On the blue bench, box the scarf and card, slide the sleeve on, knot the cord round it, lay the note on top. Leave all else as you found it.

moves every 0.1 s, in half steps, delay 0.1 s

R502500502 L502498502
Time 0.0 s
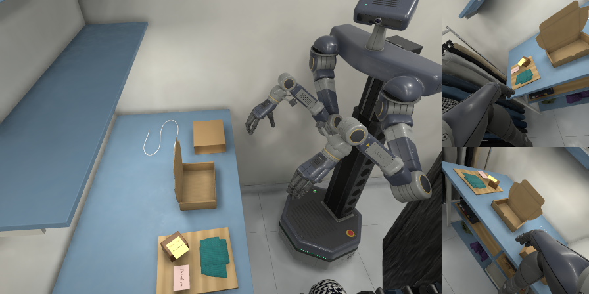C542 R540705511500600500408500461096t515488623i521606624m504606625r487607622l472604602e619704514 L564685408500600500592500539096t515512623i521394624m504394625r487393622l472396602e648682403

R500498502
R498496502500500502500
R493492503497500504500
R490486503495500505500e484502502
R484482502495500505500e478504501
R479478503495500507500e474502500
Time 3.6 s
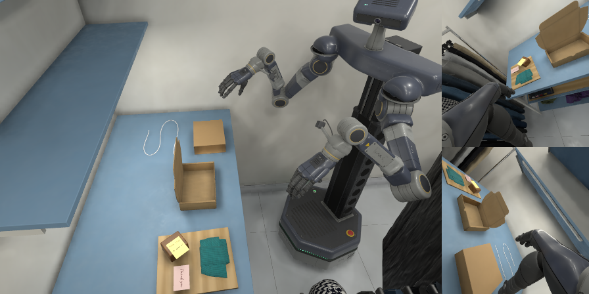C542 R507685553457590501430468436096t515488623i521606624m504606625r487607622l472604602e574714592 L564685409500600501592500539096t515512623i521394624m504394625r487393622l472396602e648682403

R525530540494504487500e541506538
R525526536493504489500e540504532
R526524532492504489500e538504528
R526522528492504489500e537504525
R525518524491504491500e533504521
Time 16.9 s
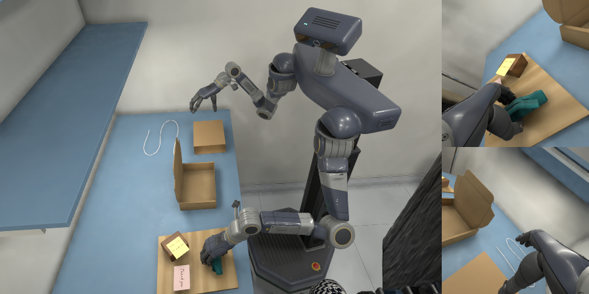C542 R472699543477597490411475461096t515488623i521606624m504606625r487607622l472604602e553717567 L488748381500600500599501514032t515474623i521427625m504426625r488410622l472426609e590715383

Lt501485497m500508499l500501500
Li499513497r500502500l500501500
hold
Lr500502500
hold
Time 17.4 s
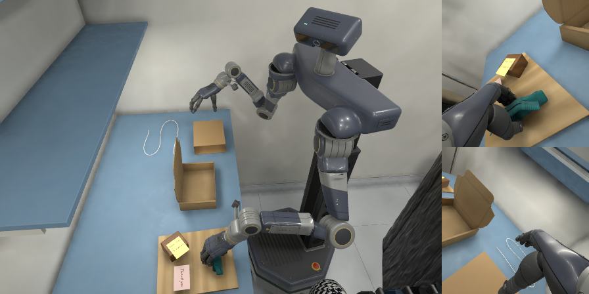C542 R472699543477597490411475461096t515488623i521606624m504606625r487607622l472604602e553717567 L488748382500600500599501514032t515474623i520427625m504427626r488413622l472428609e590715383

Lr500502500l501501500
hold
Lt501484496r500502500
hold
Lr500502499
L504498499r500503499
L504482499
L502462500r499503500
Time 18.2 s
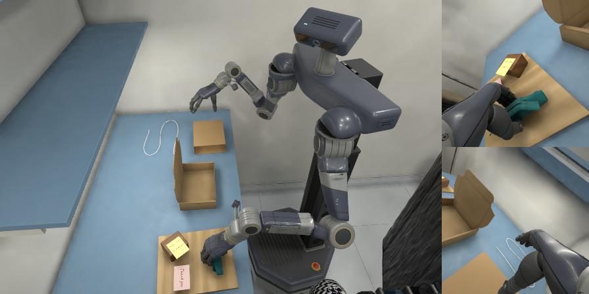C542 R472700543477597490411475461096t515488623i521606624m504606625r487607622l472604602e553717567 L488748381500600500599500514032t515474623i520427625m504427626r488417621l473428609e590715383

L500438502
L499420504
L497416518500500502500t501483495m500506499r500503500l499500500e473470464
L493424537499500504500e468474469
L483450562499502506500e463488489
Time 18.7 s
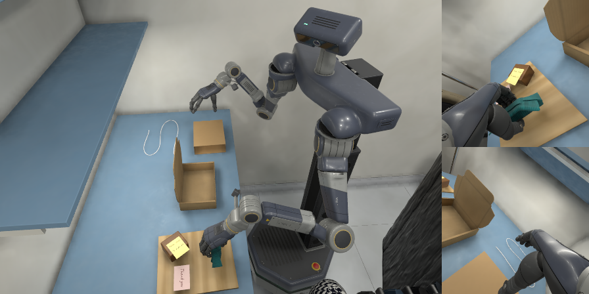C542 R472699543477597490411475461096t515488623i521606624m504606625r487607622l472604602e553717567 L488731383499600500599501514032t515475623i520428625m504427626r487421621l473428609e586710376

L476476583499504508500r500502500l500501500e459502506
L474490595501504508500e456508514
L474496599501502508500e453510518
L474500597499502510500r500502500e451506521
L474500597499504510500
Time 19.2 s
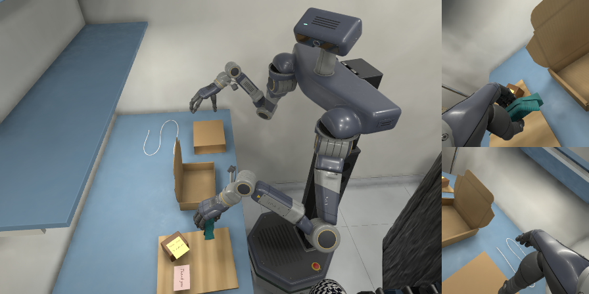C542 R472700543477597490411475461096t515488623i521606624m504606625r487607622l472604602e553717567 L481724405492600500599508512032t515474623i520428625m504427626r487424621l472428609e574710377

L474498597499504510500
L474498595499502508500r500502500
L474498595501502508500e439496530
L472500595501504510500e439492532
L474500597499504510500e438492538
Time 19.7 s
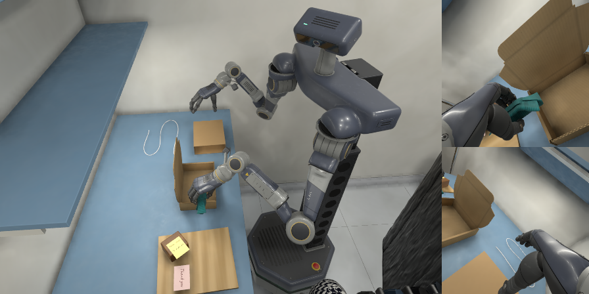C542 R472700543477597490411475461096t515488623i521606624m504606625r487607622l472604602e553717567 L473724432484599499598516509032t515474623i520428625m504427626r487425621l472428609e558710385

L474498595499504510500e439490544
L474498595501504510500e441486548
L475504591501502508500e447486549
L475526573501502508500e466496544
L479552551499502506500e489506533
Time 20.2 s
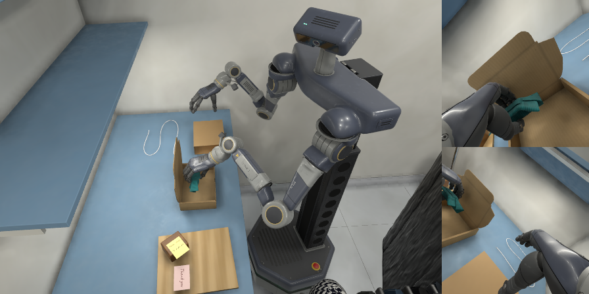C542 R472700543477597490411475461096t515488623i521606624m504606625r487607622l472604602e553717567 L464725459476597498597524506032t515474623i520428625m504428626r487425621l472428609e541707398

L486568524t499483496i501513497r500502500l501501500e507514519
L492572503e519518507
L497566495e520518503
L499554496e516514502
L500540498
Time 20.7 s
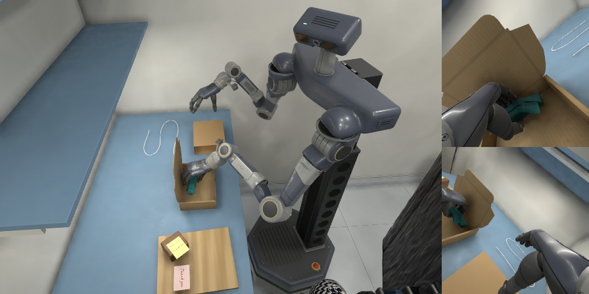C542 R472700543477597490411475461096t515488623i521606624m504606625r487607622l472604602e553717567 L460742466474597498596526505032t514475624i521429625m504428626r487426622l473429609e542710403

L502526498
L504514499t502482495i499511497m500505499
hold
L503504494
hold
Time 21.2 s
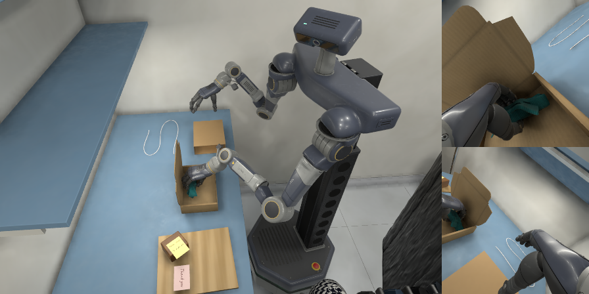C542 R472700543477597490411474461096t515488623i521606624m504606625r487607622l472604602e553717567 L460748467473596498596527505032t513475624i521429625m504428626r487425622l473428609e544712404

L502498498500500500500t503482495l499501500
hold
hold
hold
L502498498500500500500
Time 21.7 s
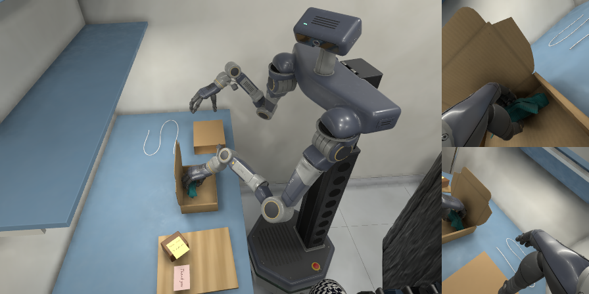C542 R472700543477597490411475461096t515488623i521606624m504606625r487607622l472604602e553717567 L460748467473596497596527504032t513475624i521429625m504428626r487425622l472428609e544712404

Lt504482495
hold
hold
hold
Lt501492498i500506499m500502500r500501500
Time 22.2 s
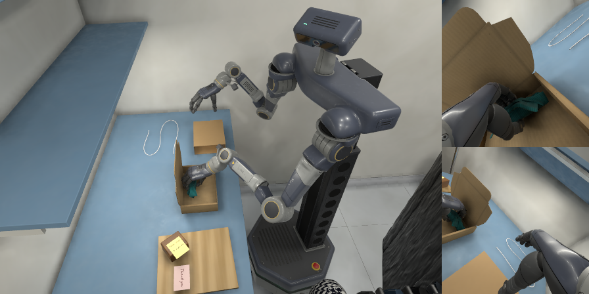C542 R472700543477597490411475461096t515488623i521606624m504606625r487607622l472604602e553717567 L460747467473596497596527504032t515475623i521428625m504428626r487426622l472428609e544712404

Lt499500500i500501500m500499500r500499500l500499500
Lt499502500i500499500m500498500r500498500l500498500
Lt499503500i500497500m500497500r500496500l500496500
Lt499503500i500496500m500496500r500495500l500495500
Lt499509500i500491500m500491499r500491500l501492500
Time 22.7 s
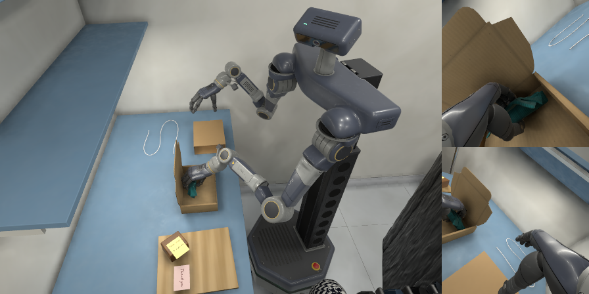C542 R472700543477597490411475461096t515488623i521606624m504606625r487607622l472604602e553717567 L460748467473596497596527504037t515478624i521426625m504426626r487424622l472426609e544712404

Lt500514500i500490500m500488499r500492500l501491500
Lt500511500i500493500m500492499r500495500
Lt501506500l500495500
Lt501501500m501500500l500497500
Lm500501500
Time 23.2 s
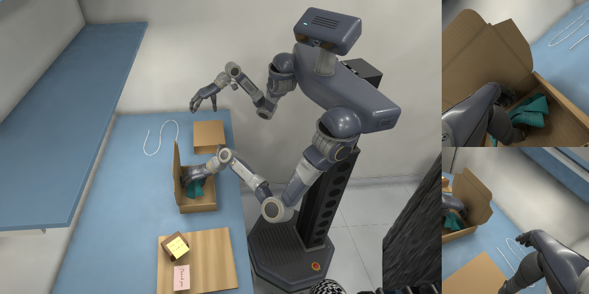C542 R472700543477597490411475461096t515488623i521606624m504606625r487607622l472604602e553717567 L460747467473596497596527504061t514491624i521416625m504415625r487415622l473415609e544712404

hold
L511490492502498498500t500499501
L523476479504496499500
L537460479502496500500
L550444489500496500500
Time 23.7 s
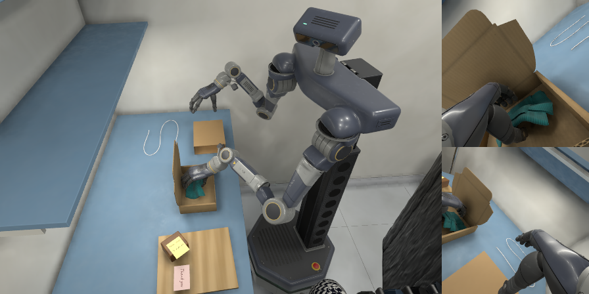C542 R472700543477597490411475461096t515488623i521606624m504606625r487607622l472604602e553717567 L462745465474596498596526506060t515491624i521416625m504415625r487415622l473413609e546713402

L551434495e503498490
L544426500e489490492
L530442502
L514474502
hold
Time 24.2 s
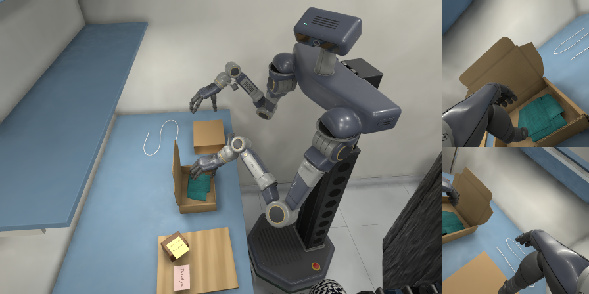C542 R472700543477597490411474461096t515488623i521606624m504606625r487607622l472604602e553717567 L473729463474596498596526508060t515491625i521416625m504415625r487415622l473413609e547712400

hold
L503498478t500506499i500494500m500495500r500494500l500495499
L505496452500500498500m500494500
L504494426501500494500t500505500l500496499e536502461
L505494410501500492500e543500454
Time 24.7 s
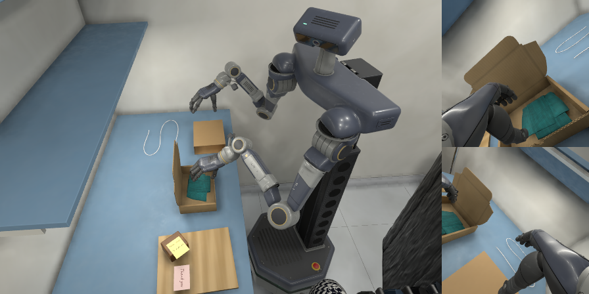C542 R472700543477597490411475461096t515488623i521606624m504606625r487607622l472604602e553717567 L473728459474597498596526508068t515495624i521411625m504412625r487411622l473409609e550713398

L506492402501498492500e549500454
L506492400501498494500e548498458
L506492402501500494500e546494460
L506494402501500492500e542490461
L502494401501498492500e535486465
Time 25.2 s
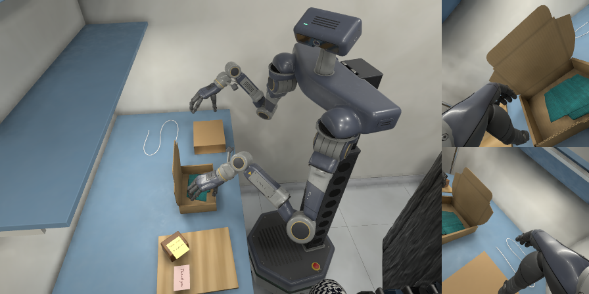C542 R472700543477597490411474461096t515488623i521606624m504606625r487607622l472604602e553717567 L475726432481598499598519508072t515497625i521410625m504410625r487409622l473408608e563713385

L496494402501498494500e527482465
L490496402499498492500
L485498403499498492500
L479502406501500492500
L473504407501500492500
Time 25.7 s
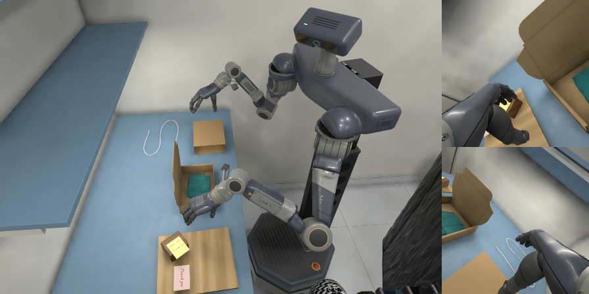C542 R472699543477597490411475461096t515488623i521606624m504606625r487607622l472604602e553717567 L473725405489599499599511510072t515497625i521410625m504410625r487409622l473408608e570708376

L469504407501498494500e488464470
L469502409499498494500
L469502407499498492500
L471508409501500492500
L472522415501500496500
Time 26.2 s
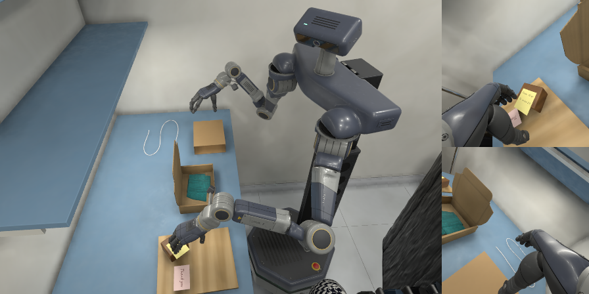C542 R472699543477597490411474461096t515488623i521606624m504606625r487607622l472604602e553717567 L464727379497600500599503511072t515497625i521410625m504410625r487409622l473408608e566698369

L474536424500498498500
L482540445
L489536466498500500500
L496522485
hold
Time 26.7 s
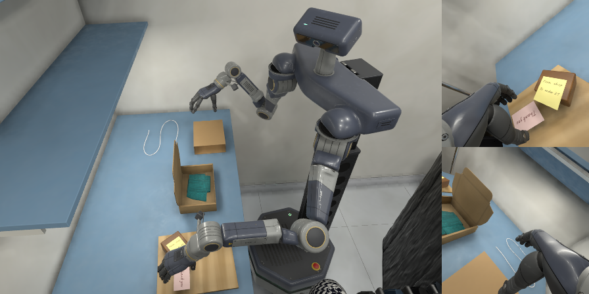C542 R472699543477597490411475461096t515488623i521606624m504606625r487607622l472604602e553717567 L457736361500600501599500511072t515497625i521410625m504410625r487409622l473408608e561695368

hold
hold
L502526500e502504502
L502552500
L502552500
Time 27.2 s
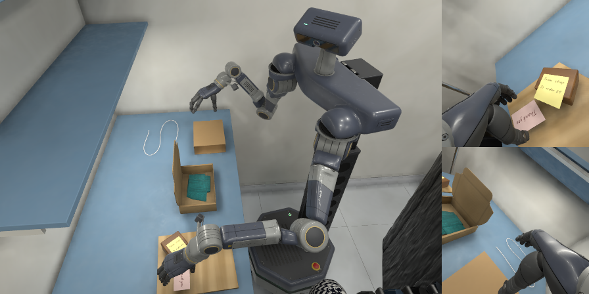C542 R472699543477597490411474461096t515488623i521606624m504606625r487607622l472604602e553717567 L457739360500600500599500511072t515497625i521410625m504410625r487409622l473408608e561696369

L502538500
L502520500
hold
hold
hold
hold
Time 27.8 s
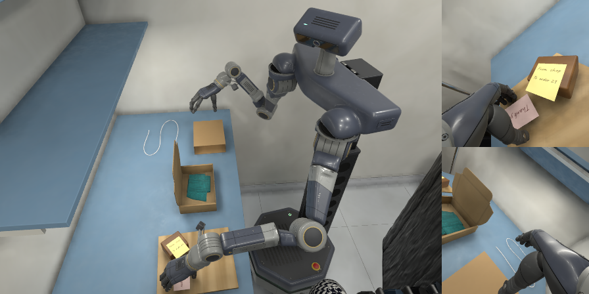C542 R472699543477597490411475461096t515488623i521606624m504606625r487607622l472604602e553717567 L457748360500600500599500511072t515497625i521410625m504410625r487409622l473408608e561699371

Lt500492500i500510500m500509500r500508500l500508501
Lt500489500i500513500m500512500r500512500l500512501
Lt500489500m500511500r500511500l500506500
Lt500497500m500505500r500505500l499504500
Lt500501500i500501500m500499500r500505500l500504500
Lt500496499i500502500m500499500r500505500l500506500
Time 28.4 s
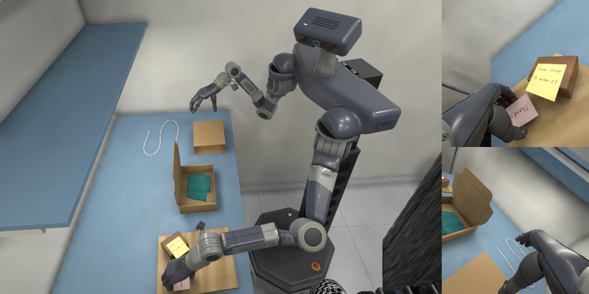C542 R472699543477597490411475461096t515488623i521606624m504606625r487607622l472604602e553717567 L457748360500600500599500511052t515488625i521422625m504421625r487421622l473418609e561699371

Lt500493499m500501500r500504500
Lt500492499i500504500m500503500r500501500l500503500
Li500505500m500503500r501502499l500503500
Lt500494500i500505500m500503500l500503500
Lt500496500i500504500m500503500l500504500
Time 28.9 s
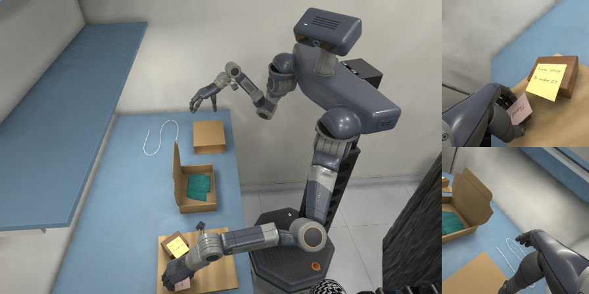C542 R472699543477597490411475461096t515488623i521606624m504606625r487607622l472604602e553717567 L457748360500600500599500511043t515482624i521426625m504423625r487425621l473425609e561699371

Lt500498500m500503500
Ll500503500
Lt499500500r500499501
Li500501500
hold
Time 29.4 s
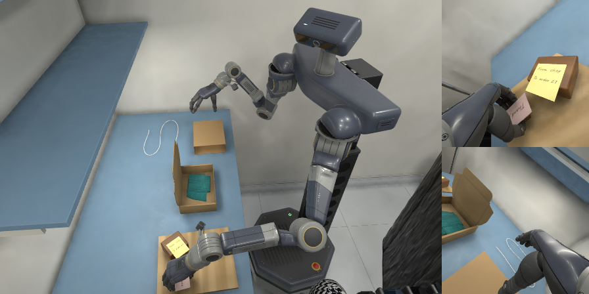C542 R472699543477597490411475461096t515488623i521606624m504606625r487607622l472604602e553717567 L457748360500600500599500511041t515482624i521427625m504425625r488424622l473429609e561699371

Lt501500500
Lr500501500
hold
hold
L502482500
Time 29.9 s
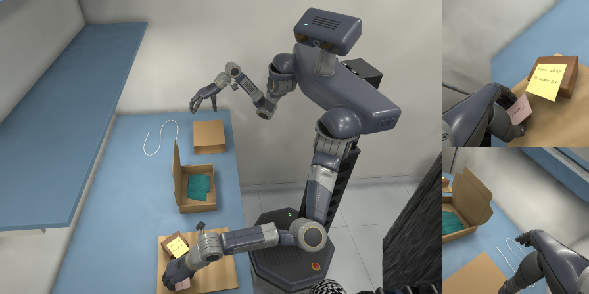C542 R472699543477597490411475461096t515488623i521606624m504606625r487607622l472604602e553717567 L457748360500600500599500511042t516483624i521427626m504426625r488425622l473429609e561699371

L502464500
L502442498r500501500
L504428499e499472482
L509426509e501472480
L512432526t499500500
